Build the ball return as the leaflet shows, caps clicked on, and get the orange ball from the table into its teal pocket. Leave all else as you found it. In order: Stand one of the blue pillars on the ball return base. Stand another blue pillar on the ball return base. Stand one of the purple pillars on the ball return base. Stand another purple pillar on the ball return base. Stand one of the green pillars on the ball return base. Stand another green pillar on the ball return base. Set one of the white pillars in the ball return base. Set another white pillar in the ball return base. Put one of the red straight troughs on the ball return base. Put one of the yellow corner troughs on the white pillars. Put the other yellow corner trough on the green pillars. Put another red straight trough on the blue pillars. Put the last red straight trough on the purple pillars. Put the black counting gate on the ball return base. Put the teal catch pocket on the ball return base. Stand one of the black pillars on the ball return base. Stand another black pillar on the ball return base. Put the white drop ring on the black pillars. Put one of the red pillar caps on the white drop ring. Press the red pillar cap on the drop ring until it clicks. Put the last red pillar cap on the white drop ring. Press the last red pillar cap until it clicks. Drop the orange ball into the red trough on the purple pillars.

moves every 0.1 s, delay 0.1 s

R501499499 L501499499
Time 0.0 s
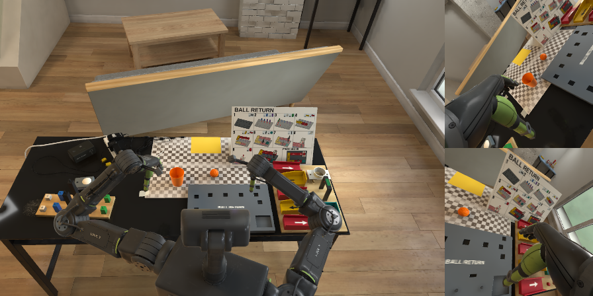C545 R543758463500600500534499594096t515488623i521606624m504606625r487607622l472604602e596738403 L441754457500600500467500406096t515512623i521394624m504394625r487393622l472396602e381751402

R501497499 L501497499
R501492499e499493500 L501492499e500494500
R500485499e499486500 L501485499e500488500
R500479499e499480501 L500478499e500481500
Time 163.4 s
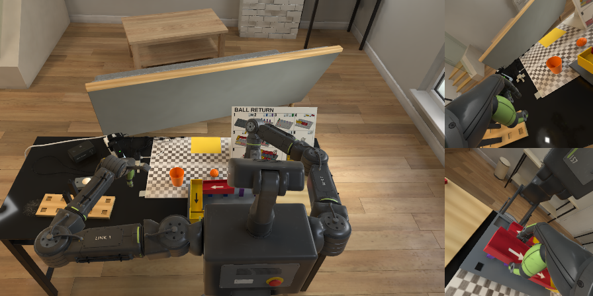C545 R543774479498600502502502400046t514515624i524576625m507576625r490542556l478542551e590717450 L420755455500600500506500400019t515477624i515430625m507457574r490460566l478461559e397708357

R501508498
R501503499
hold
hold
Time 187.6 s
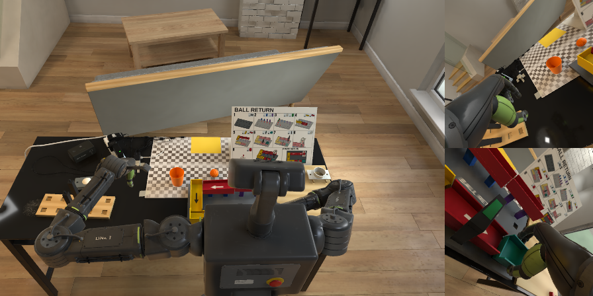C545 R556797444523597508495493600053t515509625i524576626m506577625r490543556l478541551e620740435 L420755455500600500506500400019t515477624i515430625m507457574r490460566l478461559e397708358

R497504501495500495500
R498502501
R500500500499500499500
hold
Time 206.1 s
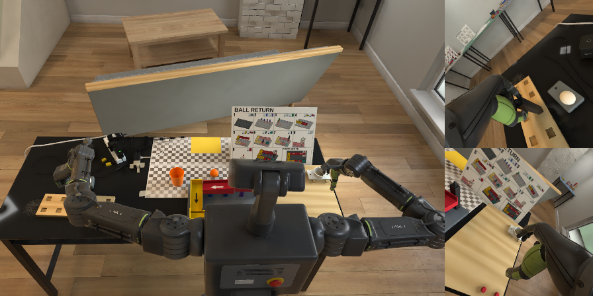C545 R617755465500600500495500600072t515503625i524591625m506590625r490540566l479539560e665706379 L351778465500600500600500501014t515474625i516434626m506456574r490460566l479461559e401714393

Lt500494500
Li500505500
Lt500499499
Lt500494498i501508497m500500499r500500499l500500499
Lt501488496i502513495m500500497r500500497l500500498
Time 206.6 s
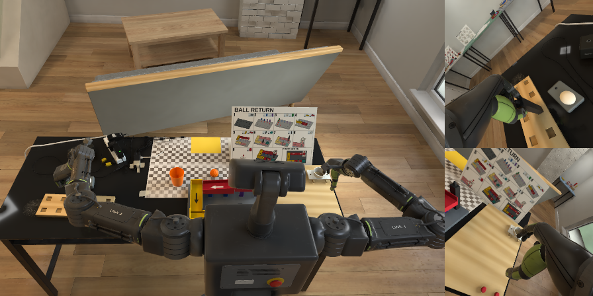C545 R617755465500600500495500600072t515503625i524591625m506590625r490540566l479539560e665706379 L351777464499600500600501500008t515470625i515438626m506456574r490460566l479461559e401714393

Lt501484496i502515495l501500497
L500497499i502513496m500500497r500500497
L500491500m500500497r500500497l501499497
L502483500i502514495m500500497
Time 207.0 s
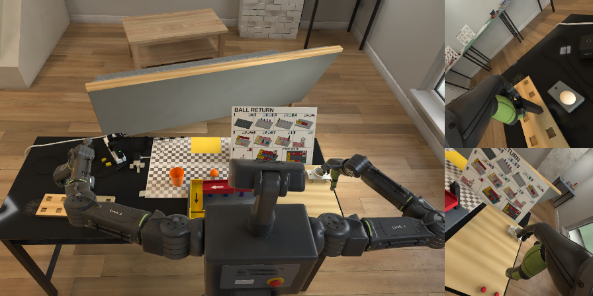C545 R617755465500600500495500600072t515503625i524591625m506590625r490540566l479539560e665706379 L351777464499600500600501500006t515469624i515440625m506456571r490460563l479461557e401714393

L510476500500502500500t502486496m500500497r500500497l500500498
L521472500500504500500m500500497r500499497l500500498
L539477501500508500500e494488483
L555485501500512500500m500500497r500499497l500499498
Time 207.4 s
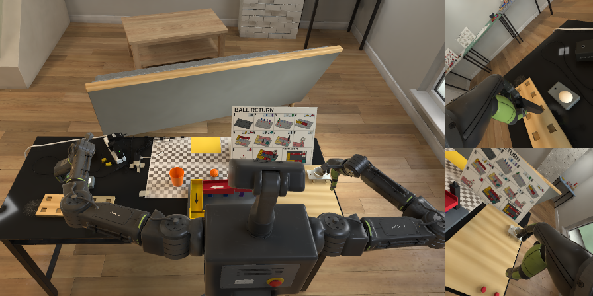C545 R617755465500600500495500600072t515503625i524591625m506590625r490540566l479539560e665706379 L356769465499600500600501498006t515469625i515440625m506456568r490460560l479461554e400712389

L564489501500513499500
L565489502500513499500m500500497r500499498
L564490503499514499500
L565490502499514499500m500499498r500499499l500499499
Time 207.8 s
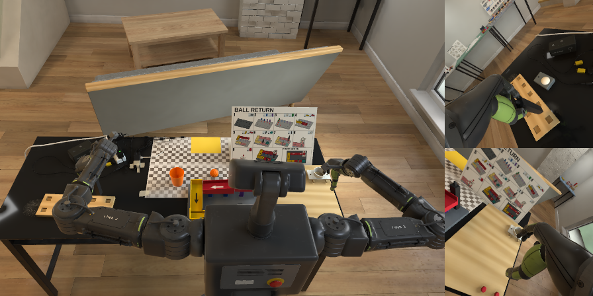C545 R617755465500600500495500600072t515503625i524591625m506590625r490540566l479539560e665706379 L380763465499600501598501480006t515469625i515440625m506456565r490459557l478460552e398709383

L565490503500514499500
L566490503500514499500
L565491502499514499500e504499518
L565490503499514499500e505498522
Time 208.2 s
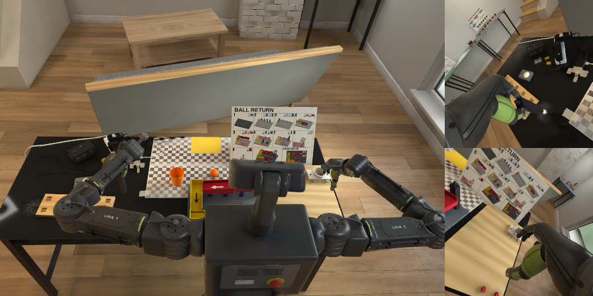C545 R617755465500600500495500600072t515503625i524591625m506590625r490540566l479539560e665706379 L408759466499600501592501460007t515469625i515440625m506455563r490458556l478459551e399709385

L564490503500514500500e508499527
L564490502500514500500e511499532
L564490503499514499500
L564490503499514499500
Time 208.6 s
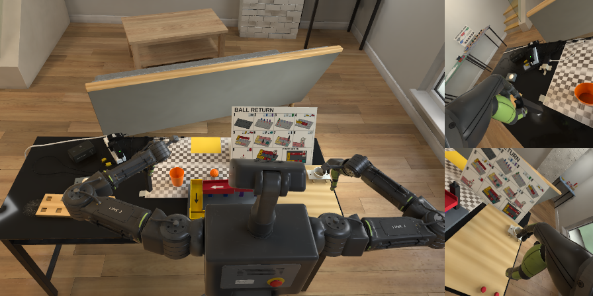C545 R618755465500600500495500600072t515503625i524591625m506590625r490540566l479539560e665706379 L435755467499600501581502442007t515469625i515440625m506455563r490458556l478459551e402708396

L563489502500513499500
L563490502500513500500
Re500499500 L564490502500514500500e530487542
L564490502500514499500e535472540
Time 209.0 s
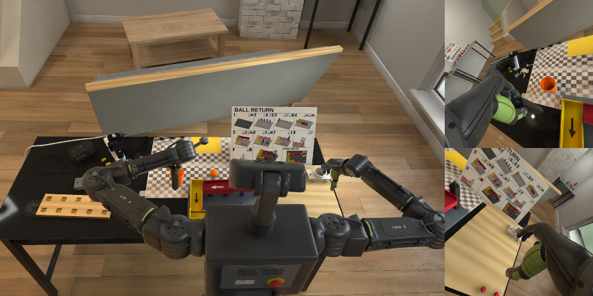C545 R618755465500600500495500600072t515503625i524591625m506590625r490540566l479539560e665706379 L463751467499600500568501427007t515469625i515440625m506455563r490458556l478459551e412709414

L562489502500514499500e536466535
L562489502500514500500e542473534
L562489501500513500500e544479531
L562490501500513499500e546477526
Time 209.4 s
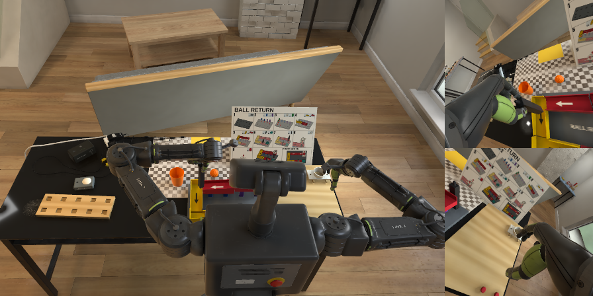C545 R618756465500600499495501600072t515503625i524591625m506590625r490540566l479539560e665706379 L491747468499600501551501414007t515469625i515440625m506455563r490458556l478459551e429697430

L562490502500514499500e549483523
L562489502500514499500e549490520
L562489502500514499500e549493516
L562490502500514499500
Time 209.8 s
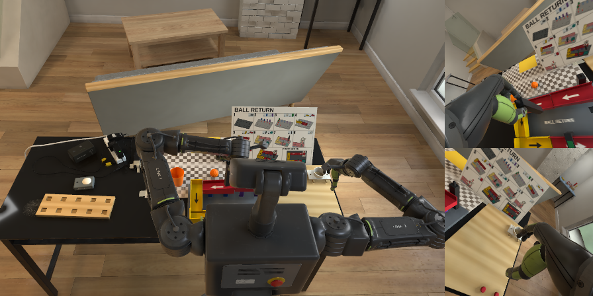C545 R618755465500600500495500600072t515503625i524591625m506590625r490540566l479539560e665705379 L518743469499600500533501406007t515469625i515440625m506455563r490458556l478459551e450690440

L562494502500514500500
L560501502501513499500
L548522501501510499500
L534542501501508499500
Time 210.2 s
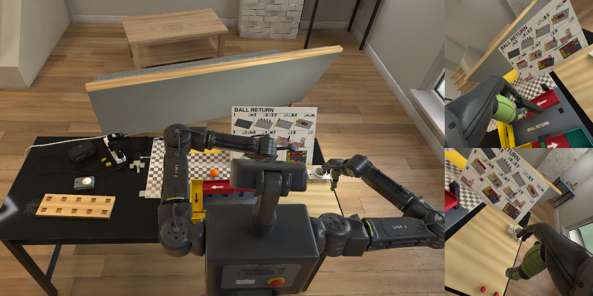C545 R618755465500600500495500600072t515503625i524591625m506590625r490540566l479539560e665706379 L545741469499600500514500401007t515469625i515440625m506455563r490458556l478459551e472689444

L517553500e515549506
Re500500499 L504552499e504560503
L498543499500500499500e500553499
L497531499e499540497
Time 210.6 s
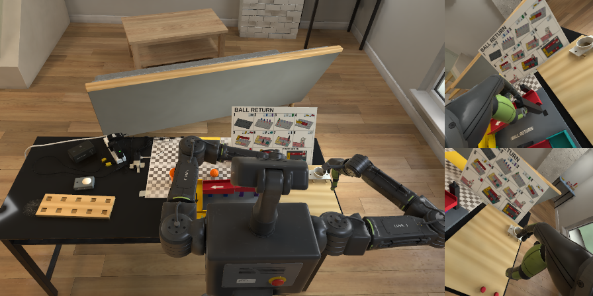C545 R618755465500600500495500600072t515503625i524591625m506590625r490540566l479539560e665705379 L556761470499600501506501400007t515469625i515440625m506455563r490458556l478459551e480707446

L499515499
L499509498
L499503499
hold
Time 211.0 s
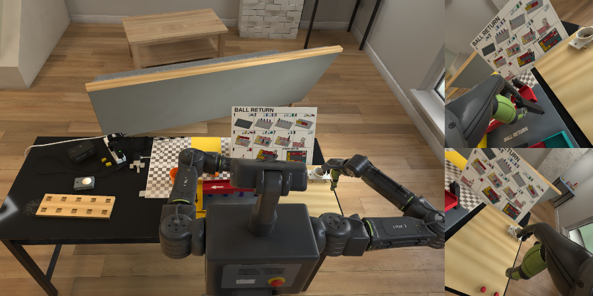C545 R618755465500600500495500600072t515503625i524591625m506590625r490540566l479539560e665705379 L555770469499600500506500400007t515469625i515440625m506455563r490458556l478459551e479718445

hold
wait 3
L498499499
L497499498
hold
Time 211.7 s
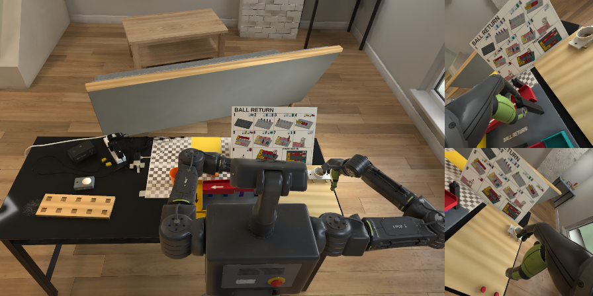C545 R618755465500600500495500600072t515503625i524591625m506590625r490540566l479539560e665706379 L555771470499600500506500400007t515469625i515440625m506455563r490458556l478459551e479718445

L499499499
Lt500486495r499499500
L499499499
L497501500500500499500
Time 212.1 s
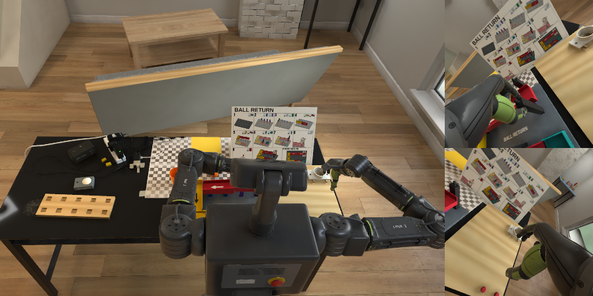C545 R618755465500600500495500600072t515503625i524591625m506590625r490540566l479539560e665706379 L555771469499600500506500400007t515469624i515440625m506455563r490458556l478459551e479718445

L496503500499501498500
L496504500
L498503499
L500502499
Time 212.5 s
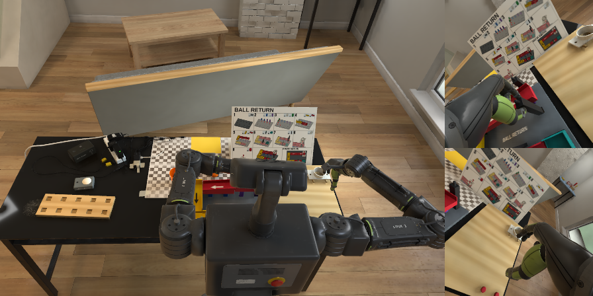C545 R618755465500600500495500600072t515503625i524591625m506590625r490540566l479539560e665706379 L554772470501600499506499400007t514469624i515440625m506455563r489457556l478459551e477719445

L500501499
Lt502486496
L499500499
L499501499
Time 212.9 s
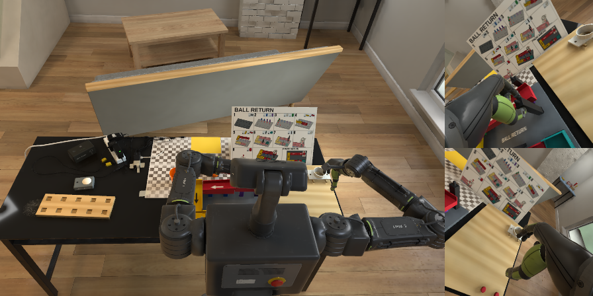C545 R618755465500600500495500600072t515503625i524591625m506590625r490540566l479539560e665705379 L554773470501600499505499400007t514469624i515440625m506455563r489457556l478459551e477720445

L499502499
L499502499
L499502499
L499502499
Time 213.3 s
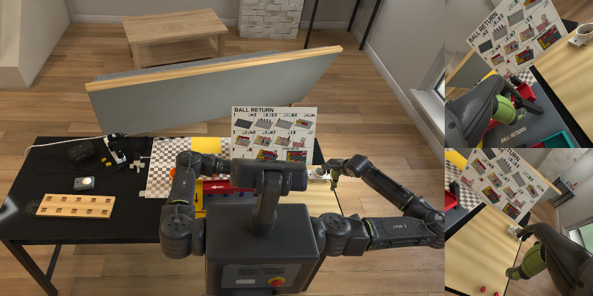C545 R618755465500600500495500600072t515503625i524591625m506590625r490540566l479539560e665705379 L554774470501600500505500400007t514469624i516440625m506455563r489457556l478459551e477720445

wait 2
L499497498
L499494498
L499494499t503485496i502513496
hold
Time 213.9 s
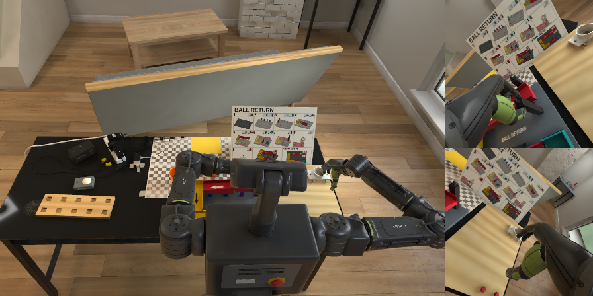C545 R618756465500600499495501600072t515503625i524591625m506590625r490540566l479539560e665706379 L554773470501600499506499400007t514469624i516440625m506455563r489457556l478459551e477720445

hold
hold
L499499498502499500500
L499499497503498500500
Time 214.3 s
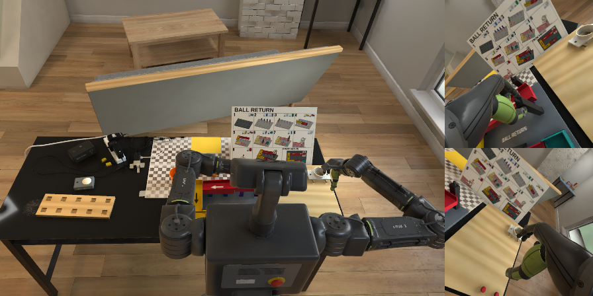C545 R618755465500600500495500600072t515503625i524591625m506590625r490540566l479539560e665706379 L554773470501600499506499400007t516469624i515439626m506455563r489457556l478459551e477720445

L500499497502498500500
hold
L499500500
hold
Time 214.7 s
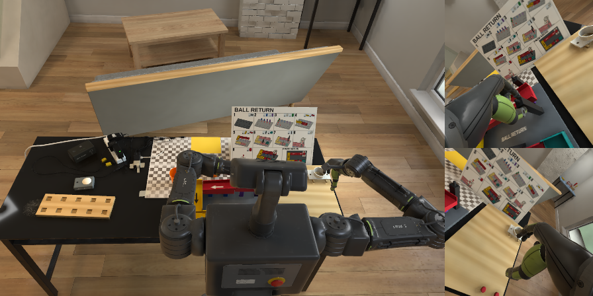C545 R618755465500600500495500600072t515503625i524591625m506590625r490540566l479539560e665705379 L554773469501600502508502400007t516469624i515439626m506455563r489457556l478459551e478720445

L499500499
L499500499
L499501499t501487496i503515495
L499502499
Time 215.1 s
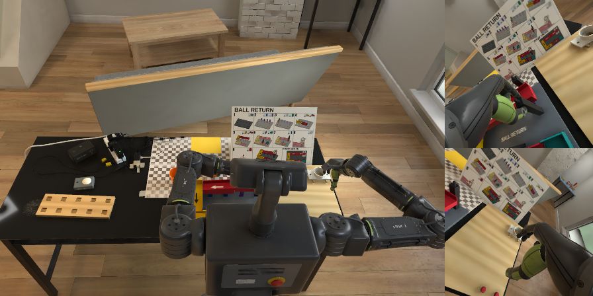C545 R618755465500600500495500600072t515503625i524591625m506590625r490540566l479539560e665705379 L554773469501600502508502400007t516469624i515439626m506455563r489457556l478459551e478720445

L499503499
L499503499
hold
hold
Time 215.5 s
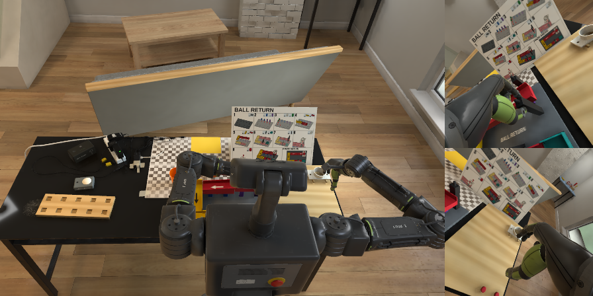C545 R618755465500600500495500600072t515503625i524591625m506590625r490540566l479539560e665705379 L554774469501600502508502400007t515469624i517439626m506455563r489457556l478459551e478721444

L499498499
L499495499
L499495499
hold
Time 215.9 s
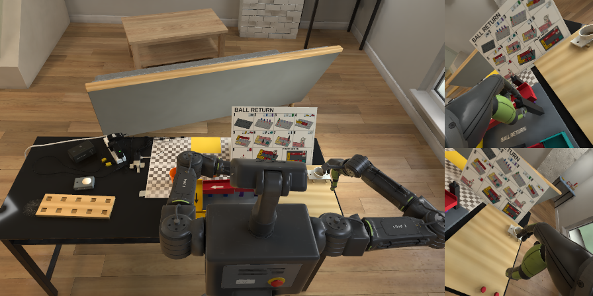C545 R618756465500600499495501600072t515503625i524591625m506590625r490540566l479539560e665706379 L554774469501600502508502400007t515469624i517439626m506455563r489457556l478459551e478721445

hold
hold
L499498498502498501500
L499497498503496501500
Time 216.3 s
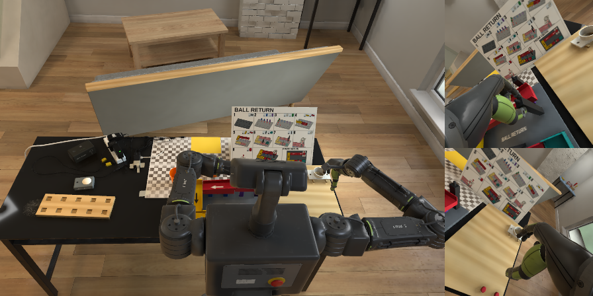C545 R618755465500600500495500600072t515503625i524591625m506590625r490540566l479539560e665706379 L554773469501600502508502400007t515469624i517439626m506455563r489457556l478459551e478720445

L500497498502497501500
hold
Lt503486496i501514495
hold
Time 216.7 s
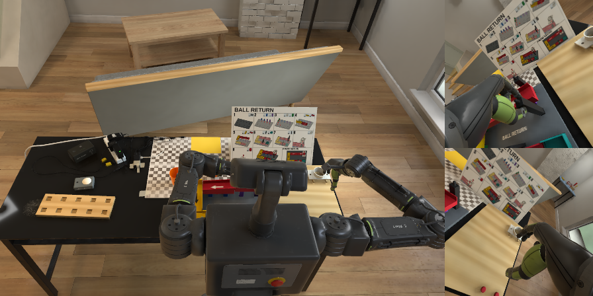C545 R618755465500600500495500600072t515503625i524591625m506590625r490540566l479539560e665705379 L554772469499600505512505401007t515469624i517439626m506455563r489457556l478459551e480720445

hold
L499500499
hold
L499500500
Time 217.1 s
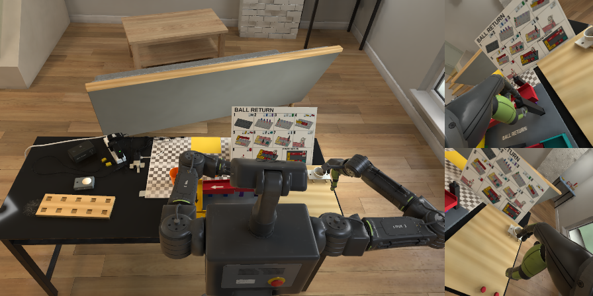C545 R618755465500600500495500600072t515503625i524591625m506590625r490540566l479539560e665706379 L554773469499600505512505401007t516469624i515439626m506455563r489457556l478459551e480720445

L499500500
L499501499e501507499
L499501499e500511498
L499501499e501508498
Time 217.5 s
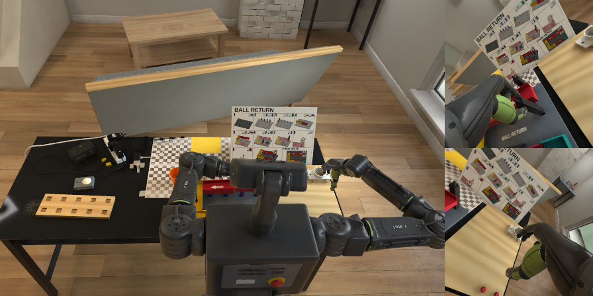C545 R618756465500600499495501600072t515503625i524591625m506590625r490540566l479539560e665706379 L554774469499600505512505401007t516469624i515439626m506455563r489457556l478459551e479722444

L499501499
L499503499t500486496
L499503499
hold
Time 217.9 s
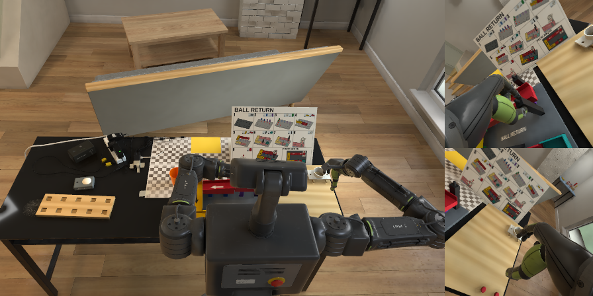C545 R618755465500600500495500600072t515503625i524591625m506590625r490540566l479539560e665705379 L554774469499600505512505401007t516469624i515439625m506455563r489457556l478459551e479724444

hold
L499498499
L499494499
hold
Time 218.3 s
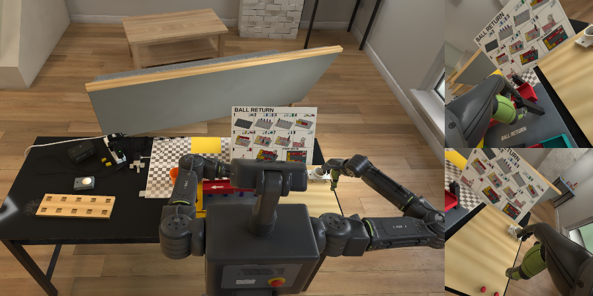C545 R618755465500600500495500600072t515503625i524591625m506590625r490540566l479539560e665706379 L554774469499600505512505401007t516469624i515439625m506455563r489457556l478459551e479724444

hold
hold
L499497499499502500500
L499496499499504499500
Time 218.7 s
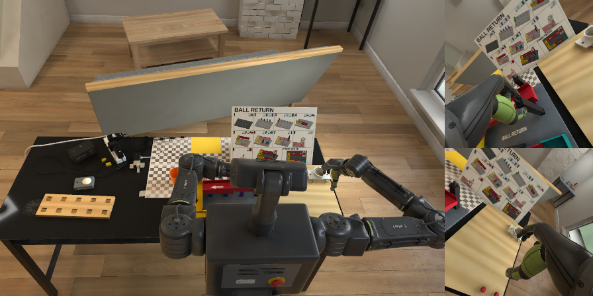C545 R618755465500600500495500600072t515503625i524591625m506590625r490540566l479539560e665705379 L554773469499600505511505401007t516469624i515439625m506455563r489457556l478459551e479723444

L499496499499505499500
L499496499499504500500
L500497499499502500500
hold
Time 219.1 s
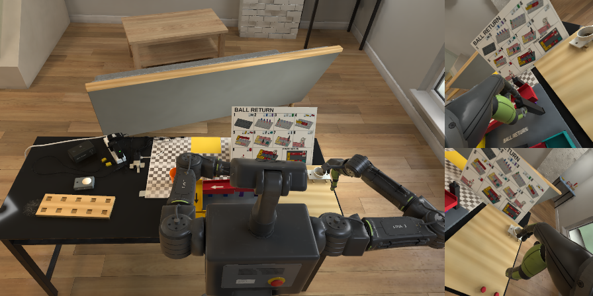C545 R618755465500600500495500600072t515503625i524591625m506590625r490540566l479539560e665705379 L554772469500600503505503400007t516469624i515439625m506455563r489457556l478459551e477723444

L499499499
hold
hold
L499502499
L499504499501501499500
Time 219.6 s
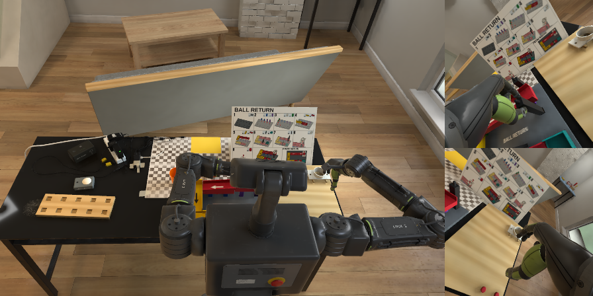C545 R618755465500600500495500600072t515503625i524591625m506590625r490540566l479539560e665705379 L554772469500600502505502400007t516469624i515439625m506455563r489457556l478459551e477723444

L499503499
L498501499
L499500499
L499500499
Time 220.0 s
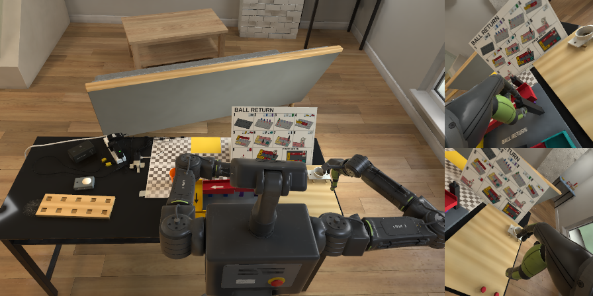C545 R618755465500600500495500600072t515503625i524591625m506590625r490540566l479539560e665705379 L554774469501600503504503400007t516469624i515439625m506455563r489457556l478459551e477724444

L500501499
L499502500
L499502500
L499502499
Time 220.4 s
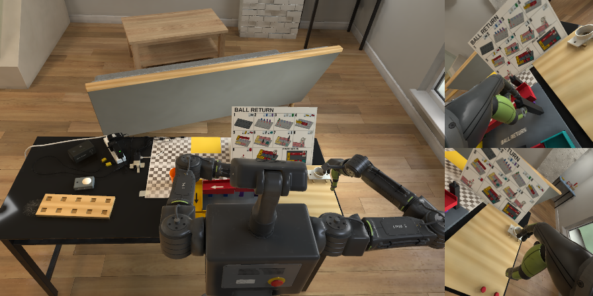C545 R618755465500600500495500600072t515503625i524591625m506590625r490540566l479539560e665705379 L554775469501600503504503400007t516469624i515439625m506455563r489457556l478459551e477724444

hold
hold
hold
R500492506500498500500 L499503499500499500500
R502488515500495500500 L499507499t500490497i502511497
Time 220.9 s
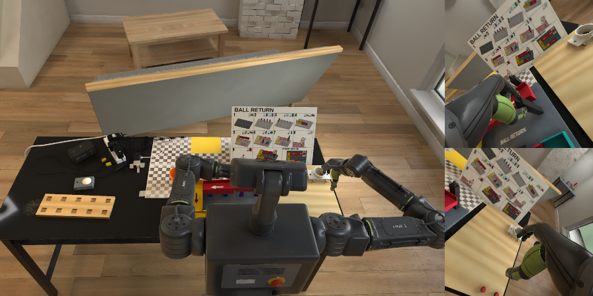C545 R618755465500600500495500600072t515503625i524591625m506590625r490540566l479539560e665705379 L554775469501600503504503400007t516469624i515439625m506455563r489457556l478459551e477725444

R504503528500491500500 Lt500496499i501504499
R506523539501487500500 Lt500501500i500499500
R508535545501486500500e493508534 Lt500503500i499497500
R509537546500485500500e489508539 Lt500505500i499495500
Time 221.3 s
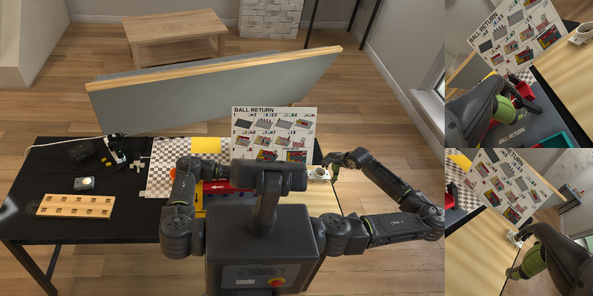C545 R620758477500600499482500598072t515503625i524591625m506590625r490540566l479539560e663707387 L554777469501600503505503400008t515470624i516438626m506455563r489457556l478459551e477726443

R509536546501485500500 Lt500509500i499490499m500501505r500501502l500500503
R508536545501485500500 L499497499t500506500i500492499m500501504r500502506l500501503
R508536544501485499500 L499486499t500503500i500496500m500501507r500501504l501502506
R507534542502486499500 L499474499t500504500i500495500m500501507l501501504e502486503
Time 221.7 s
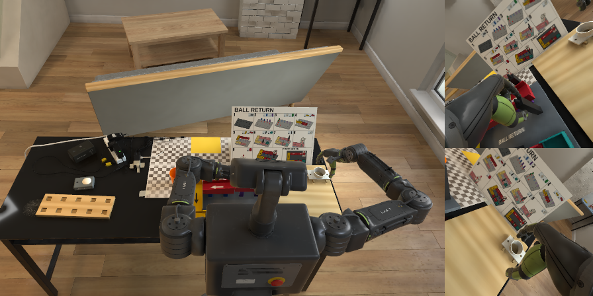C545 R624774497499600499461501592072t515503625i524591625m506590625r490540566l479539560e658712404 L554777469501600503505503400020t515478624i515430625m506456566r490458558l478459553e477726443

R505531532502489500500 L497466499t500511500i500489500m500500506r501502504l500500503e501481504
R503527521501493500500 L492464498i500490500m500500502l500500502e496479504
R502524511501496500500 L474470495m500500502
R500519505 L454478492r500499502l501501502
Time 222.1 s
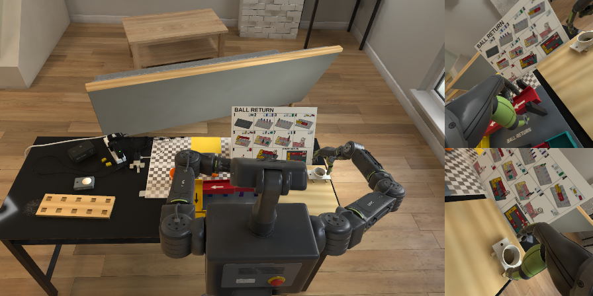C545 R627788511500600499447501585072t515503625i524591625m506590625r490540566l479539560e647721420 L552765469501600503505503400033t515486624i515420625m506456573r490461564l478460557e476719445

R499511501 L440486491499500501500
L436490491e440495486
L435493490e439494480
L435493490e439493473
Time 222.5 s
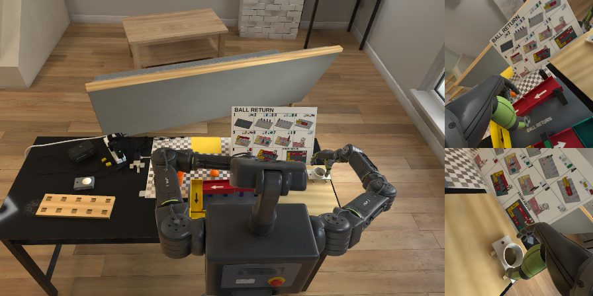C545 R628794513500600500445500584072t515503625i524591625m506590625r490540566l479539560e644724422 L530758467500600503505503400036t515489624i515418625m506457574r490460566l479461559e453716442

L435493490499500500500
L435492491
L436493491
L435493490
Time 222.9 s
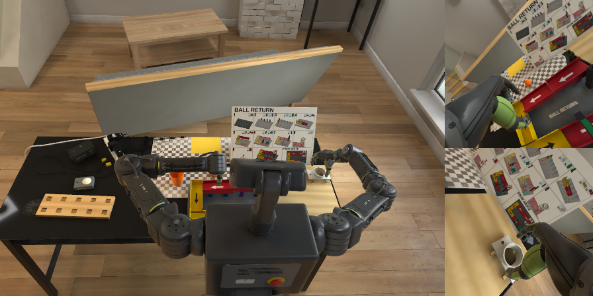C545 R628794513500600500445500584072t515503625i524591625m506590625r490540566l479539560e644725422 L502755464500600502505502400036t515489624i515418625m506457574r490460566l479461559e426714428

L436493490e453490438
L436492491e459488433
L436492491
L436493491499499500500
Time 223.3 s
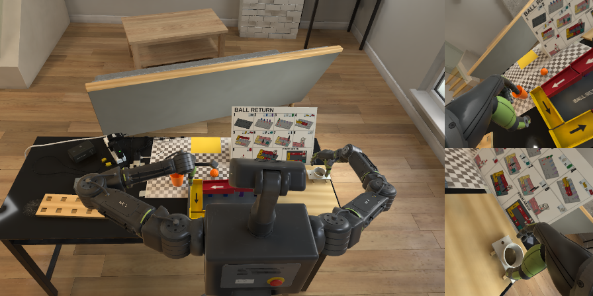C545 R628794513500600500445500584072t515503625i524591625m506590625r490540566l479539560e644724422 L474752460500600502505502400036t515489624i515418625m506457574r490460566l479461559e405710402

L435493491
L436492491
L436492491
L438493491
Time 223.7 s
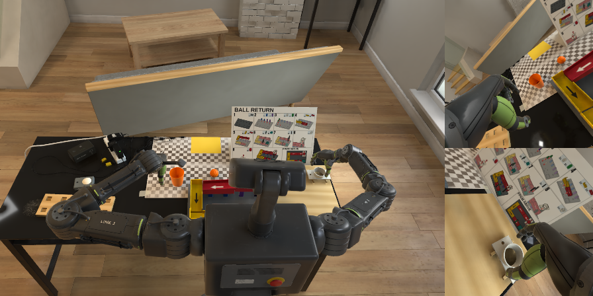C545 R627794513500600500445500584072t515503625i524591625m506590625r490540566l479539560e644724422 L447749457500600501505501400036t515489624i515418625m506457574r490460566l479461559e397706374

L446497492
L457502494
L474511496
L488517497e500502494
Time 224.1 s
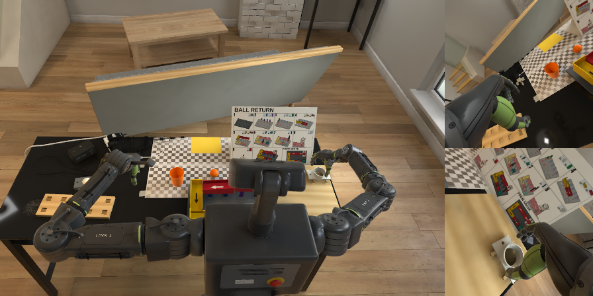C545 R627794513500600500445500584072t515503625i524591625m506590625r490540566l479539560e644725422 L423748455500600501505501400036t515489624i515418625m506457574r490460566l479461559e397704358

L496512499e499504498
hold
hold
hold
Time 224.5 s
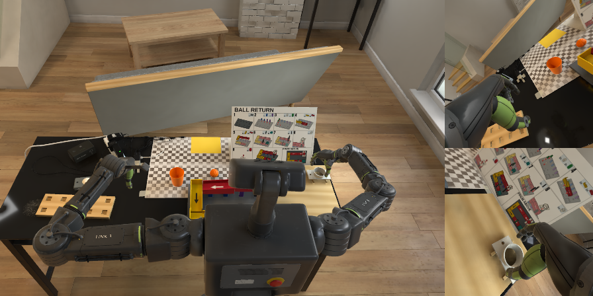C545 R627794513500600500445500584072t515503625i524591625m506590625r490540566l479539560e644725422 L420753454500600501505501400036t515489624i515418625m506457574r490460566l479461559e397704357

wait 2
L501499499
hold
R500498499
L501499499
hold
